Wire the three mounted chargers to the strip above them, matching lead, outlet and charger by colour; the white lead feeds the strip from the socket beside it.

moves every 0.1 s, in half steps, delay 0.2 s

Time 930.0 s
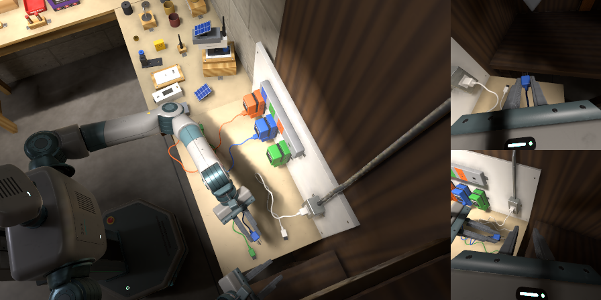C569 R521743249564564542554501416039e448733149 L511774275547566441422500438024e435761382

L520382560499458497500
L509396583498456499500
Re502500501 L492424611500456500500e485456543
L479450626500458500500
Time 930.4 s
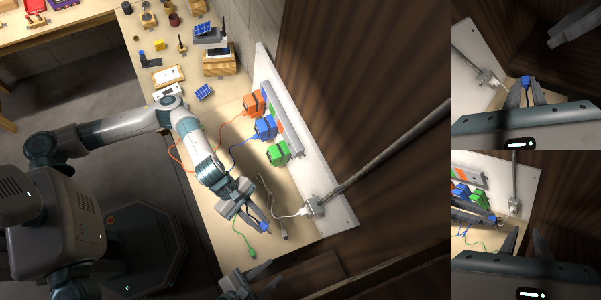C569 R521743249564564542554501416039e448733149 L517751284561565455441500419024e438742382

L470476637500460500500
L463490639500462500500
L459498639500464500500
L457502638502466501500
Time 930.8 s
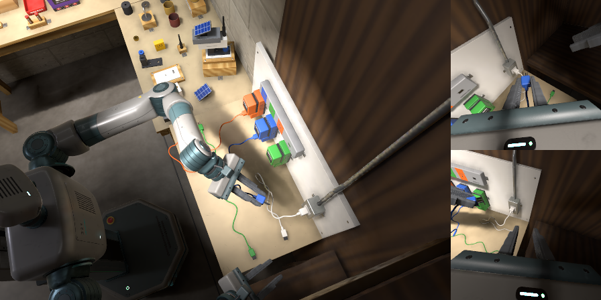C569 R521743249564564542555501416039e448732149 L514744303570565469459500409024e434740390

L457504638502466501500
L457504638502466501500
L456504639500466500500
L456504639500466500500
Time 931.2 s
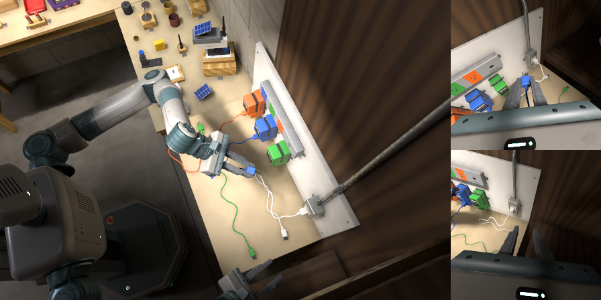C569 R521743249564564542554501416039e448732149 L507744326575564484479500402024e426740404

L457504640500466500500
L456502639502466501500
L456502639502466501500
L459504639500464500500e437500556
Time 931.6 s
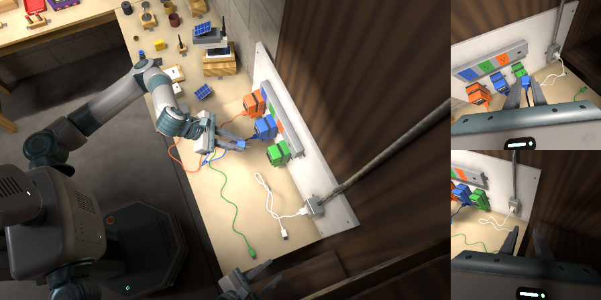C569 R521743249564564542554501416039e448732148 L500745350577564498498500400024e416741416

Re503498502 L467512640500464500500e437502554
L481520637500462500500
L511528626500466500500
L542538609500470500500
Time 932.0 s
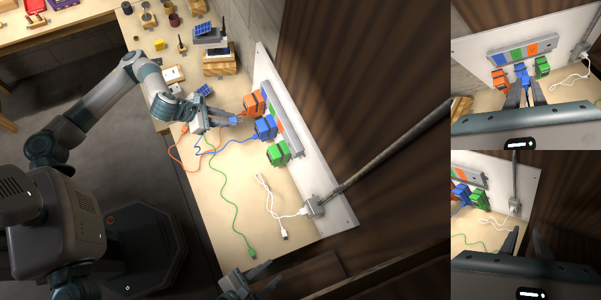C569 R521743249564564542554501416039e448733149 L494747373575564514519500402024e405742427

L566534584500478500500
L576520559
L567508536
L555502523
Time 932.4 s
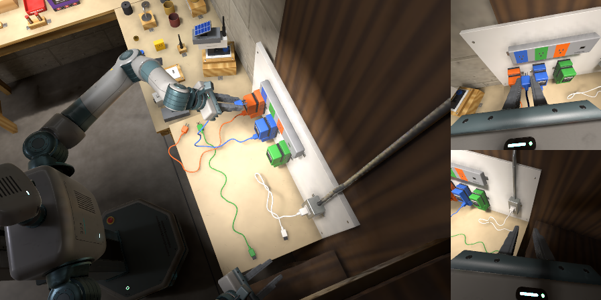C569 R521743249564564542554501416039e448732148 L502753391572565526535499406024e401745430

L534500514
L520498509
hold
hold
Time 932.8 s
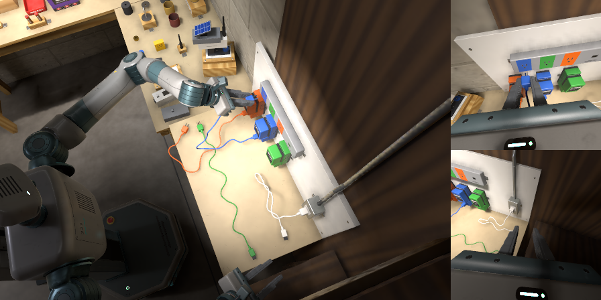C569 R521743249564564542554501416039e448732148 L511754395572564527536500407024e404745427

hold
hold
L497498501
L502498501
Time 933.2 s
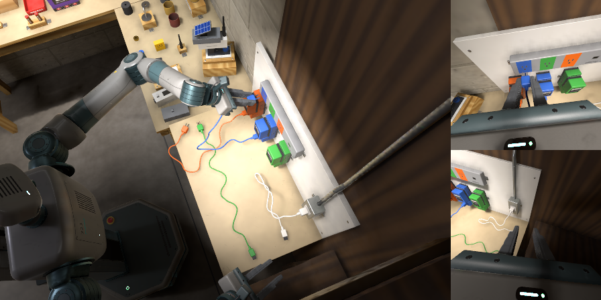C569 R521743249564564542554501416039e448732148 L512753395572564527536500407024e404745427

L506500502
L509500504
L509498504
L510498507
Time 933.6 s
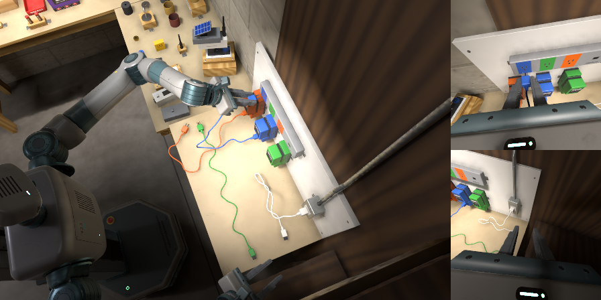C569 R521743249564564542554501416039e448732148 L513754396572564527536500407024e404745427

L510496507
L510498507
L508496506
L508498506
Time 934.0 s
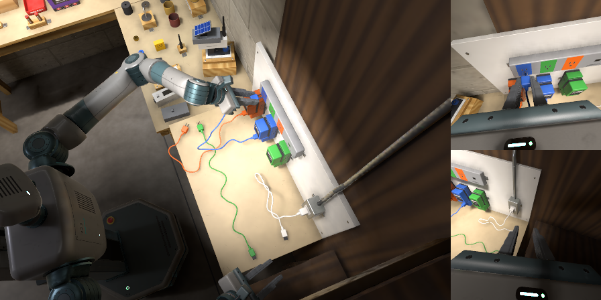C569 R521743249564564542554501416039e448732148 L515754396572564527536500407024e406745426

L508498506
L511498505
L511498505
L511496505
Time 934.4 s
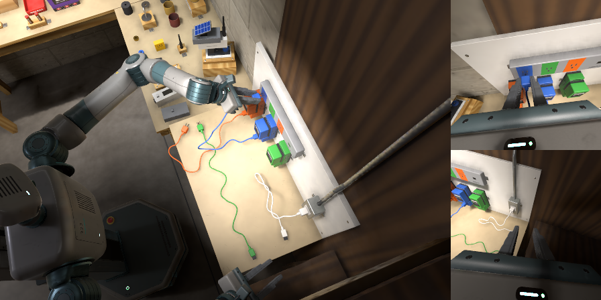C569 R521743249564564542554501416039e448732148 L516754397571564527536500407024e406745425

L513498506
L515498506
L517498507
L515498506
